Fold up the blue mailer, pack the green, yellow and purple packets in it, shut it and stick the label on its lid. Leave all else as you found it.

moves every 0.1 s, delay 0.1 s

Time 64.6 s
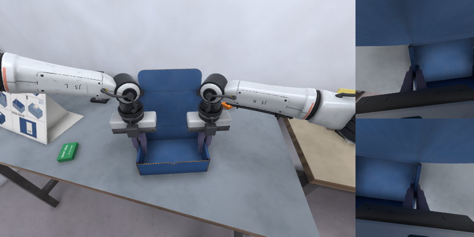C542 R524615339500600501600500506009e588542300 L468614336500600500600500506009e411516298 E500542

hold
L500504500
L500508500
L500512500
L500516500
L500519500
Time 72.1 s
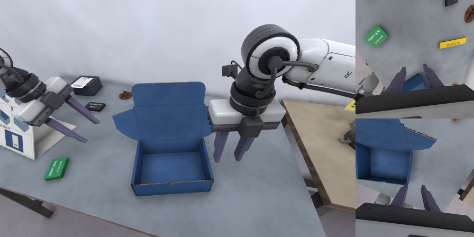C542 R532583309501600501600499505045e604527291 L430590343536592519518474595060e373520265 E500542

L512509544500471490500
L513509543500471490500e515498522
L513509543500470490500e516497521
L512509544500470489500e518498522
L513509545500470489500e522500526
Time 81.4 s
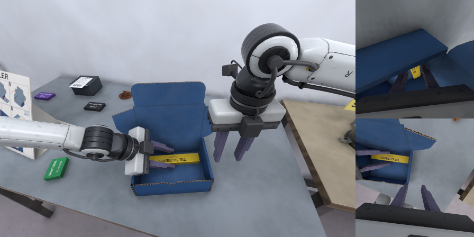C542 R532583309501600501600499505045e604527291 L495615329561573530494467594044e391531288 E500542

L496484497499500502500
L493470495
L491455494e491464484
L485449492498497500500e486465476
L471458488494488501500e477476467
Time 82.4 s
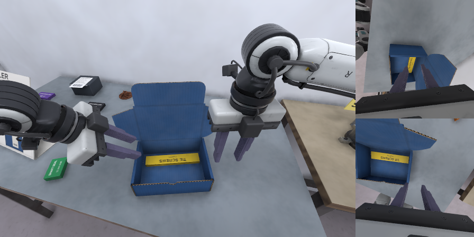C542 R532583309501600501600499505045e604527291 L464586319541584535451487586044e371517260 E500542

L446498490486471503500
L446502493486471503500
L446506497486472504500
L446510500486472504500
L446514503486471504500
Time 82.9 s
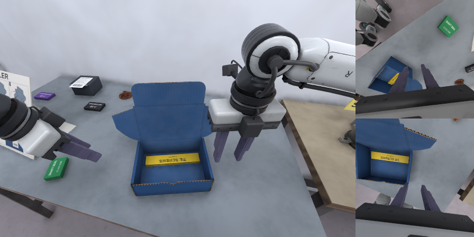C542 R532583309501600501600499505045e604527291 L434587316519594528414502551044e365523247 E500542

L446519506486471504500
L446522508487471504500
L447523509487472504500e501506508
L449523510487473503500
L455521509489476503500
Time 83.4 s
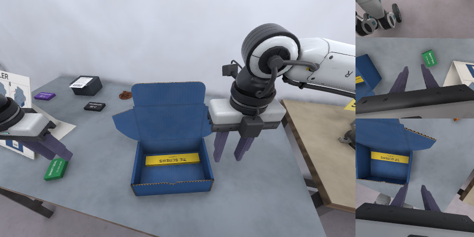C542 R532583309501600501600499505045e604527291 L406599320504600508400504499044e365526250 E500542

L466515507492483503500
L478510504495489503500
L489505502498494502500
hold
hold
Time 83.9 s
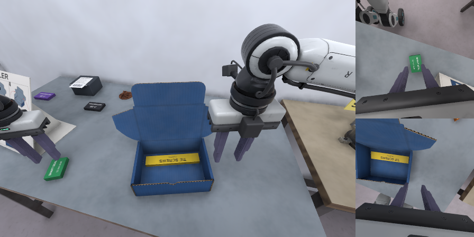C542 R532583309501600501600499505045e604527291 L395603322500600500402500479044e367526254 E500542

L500500500500500500532
hold
hold
hold
hold
hold
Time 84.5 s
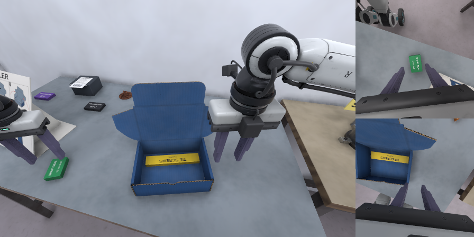C542 R532583309501600501600499505045e604527291 L395603322500600500402500479076e367526254 E500542

hold
L499513500
L497530500
L497537500
L498534500
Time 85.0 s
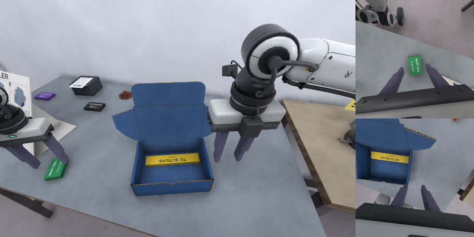C542 R532583309501600501600499505045e604527291 L395614322500600499402500479076e367528255 E500542

L499522500
hold
hold
hold
hold
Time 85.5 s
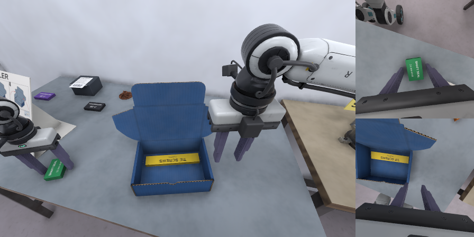C542 R532583309501600501600499505045e604527291 L394620322500600500402500479076e367529256 E500542

L500500500500500500464
hold
hold
hold
hold
hold
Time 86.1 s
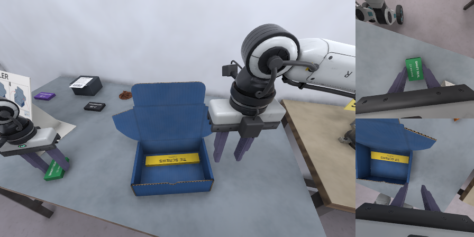C542 R532583309501600501600499505045e604527291 L394620322500600500402500479049e367529256 E500542

R503501502 L500495500
R513503507 L501481500
R522505512 L507468498500503500500
R523505513 L523466494500513500500
R518504510 L537471490500522500500
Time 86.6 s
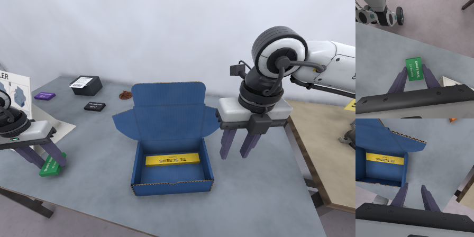C542 R540585314501600501600499505045e609529287 L399608321500600500401500488049e367527254 E500542

R510502505 L546479488500527500500
L550484486499530500500
L550486486499531500500
L550487487499531500500e513485522
L550487487499530499500
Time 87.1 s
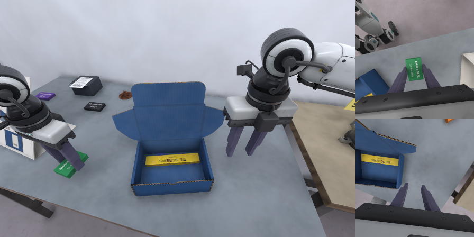C542 R543585315501600501600499506045e611530286 L426598313499600500410499544049e372521263 E500542

L551487487499530499500
L552487487500531499500
L553487489500531499500
L556489495499530499500e536483535
L559493502499530499500e545485538
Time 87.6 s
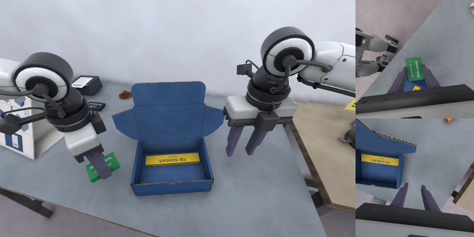C542 R543585315501600501600499505045e611530286 L455591307499600500450500587049e387513281 E500542

L560496510500529499500e549492537
L556502514501526499500e548499532
L545515513501520499500
L532527510500514499500
L515535507500507499500
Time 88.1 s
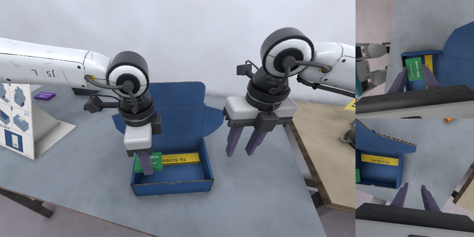C542 R543585315501600501600499505045e610530286 L482597313499600499493501600049e411514297 E500542

L503538503
L498538501
L499535501
L500529501
L499521500
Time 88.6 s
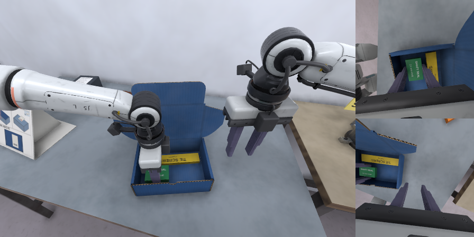C542 R543585315501600501600499505045e611530286 L483616313500600499494501600049e414524300 E500542

L499510500
hold
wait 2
L500500500500500500511
hold
hold
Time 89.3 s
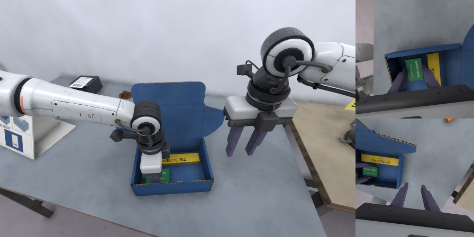C542 R543585315501600501600499505045e611530286 L483619313500600500494500600049e414526301 E500542

hold
hold
L500490500e498490498
L500476500
L500461500
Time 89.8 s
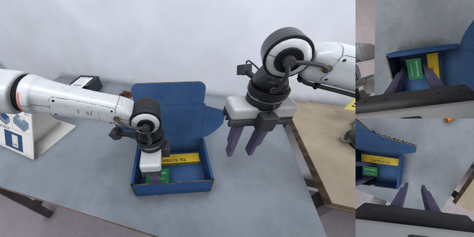C542 R543585315501600501600499505045e611530286 L483613313500600500494500600060e414522300 E500542

L500451500
L499446499500504500500
L499444497500510500500
L499449495500518501500
L498457493499525501500e498482492
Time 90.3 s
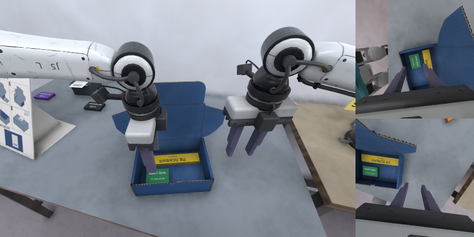C542 R543585315501600501600499505045e611530286 L483584312500600501510499599060e410509295 E500542

L497463493499529500500
L498464493500530500500
L498465492500529501500
L498465492499529501500
L498465493499530500500
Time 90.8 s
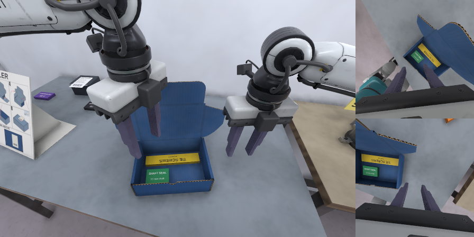C542 R543585315501600501600499505045e610530286 L481564308500600500562500578060e409503292 E500542

L498465493500530500500
L498465492500529501500e503489496
L498465492500529501500e504485494
L498468493500526500500e503481490
L498472494500522500500e502482489
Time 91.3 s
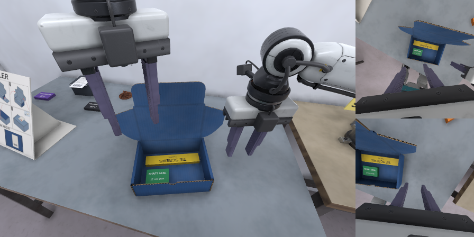C542 R543585315501600501600499505045e611530286 L480545304500600501594499534060e409497288 E500542

L498479496499516501500e503485491
L499487497499510500500e502489493
L500494499500505500500
hold
hold
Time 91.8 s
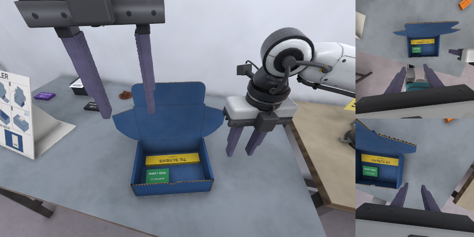C542 R543585315501600501600499505045e611530286 L480538302500600500599500516060e410492285 E500542

hold
B500500498
B499500494
L500500500 B499500488
R500500500 B498500481
B498500475
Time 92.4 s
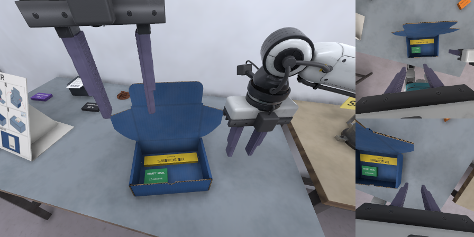C542 R543585315501600501600499505045e611530285 L480538302500600500599500517060e411492286 E500542

B497500470
R501500500 B496500465
B496500459
L501500500 B496500454
B495500449
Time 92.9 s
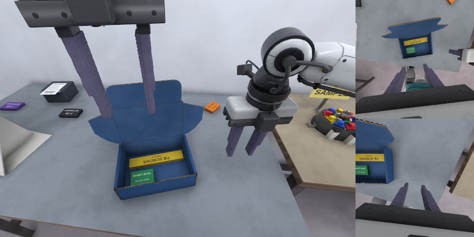C542 R543585315501600501600499505045e612530283 L480538302500600500599500517060e412492287 E500542

B494501445
B494501441
R500500499 B494500437
B494500433
B493501429
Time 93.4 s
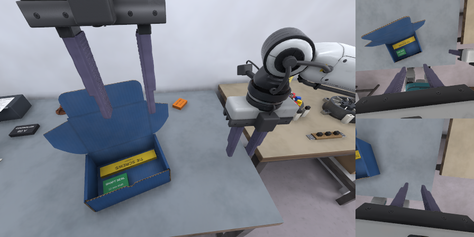C542 R543585315501600501600499505045e613530282 L480538303500600500599500517060e412492287 E500542

B493501426
B493500424
L501500500 B493500422
R501500500 B492501420
B492501419
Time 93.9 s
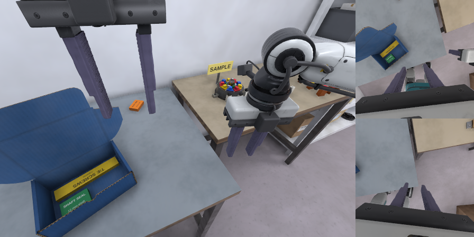C542 R543585315501600501600499505045e613530281 L480538302500600500599500517060e413492287 E500542

B492500418
B492500417
B492501417
B492501418
B492501419
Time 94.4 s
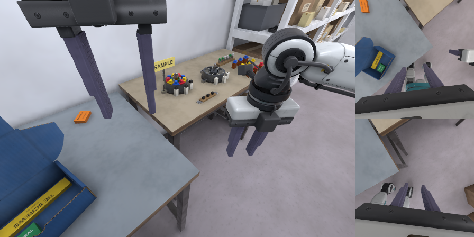C542 R543585315501600501600499505045e613530281 L480538302500600500599500517060e413492288 E500542

B492501419
B492500421
B493500423
B493500426
B493501429
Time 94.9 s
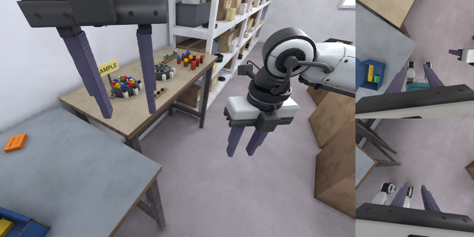C542 R543585315501600501600499505045e613530282 L480538302500600500599500517060e412492287 E500542

B493501432
B494500435
B494500439
B495500443
R499500500 B495501448
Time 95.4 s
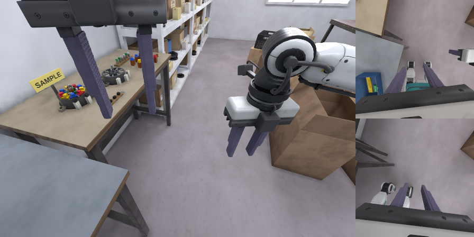C542 R543585315501600501600499505045e612530283 L480538302500600500599500517060e412492287 E500542

L499500500 B495501453
B496500457
B497500462
B497500468
L499500500 B497500474
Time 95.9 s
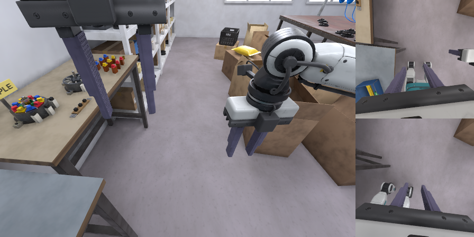C542 R543585315501600501600499505045e611530284 L480538302500600500599500517060e411492286 E500542

R499499500 B498500480
B499500486
R499500501 B499500491
hold
hold
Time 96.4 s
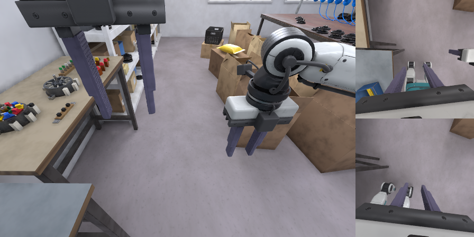C542 R542585315501600501600499505045e610530286 L480538302500600500599500517060e410492285 E500542

hold
hold
hold
hold
B497500500
B491500500
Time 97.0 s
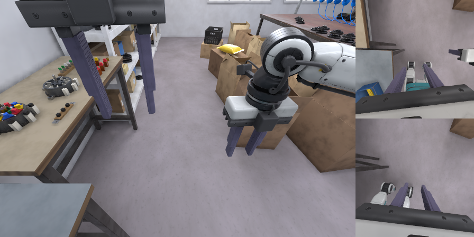C542 R543585315501600501600499505045e610530286 L480538302500600500599500517060e410492285 E500542

B485500499
B480500499
B475500499
B470500499
B465500499
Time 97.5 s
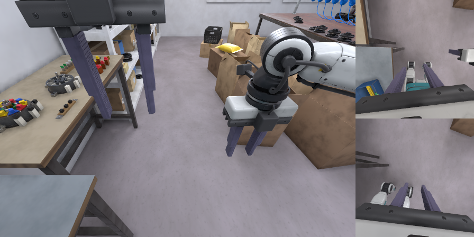C542 R543585315501600501600499505045e610530284 L480538302500600500599500517060e410492283 E500542

B460500499
B455500498
B451500498
B447500498
B443500498
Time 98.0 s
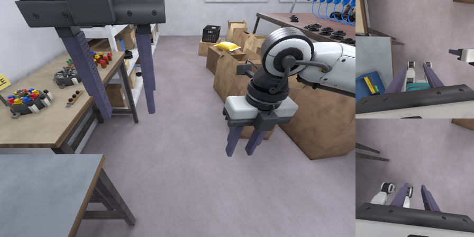C542 R542585315501600501600499505045e610530283 L480538302500600500599500517060e410492282 E500542

B440500498
B438500497
B435501497
B433501498
B431500498
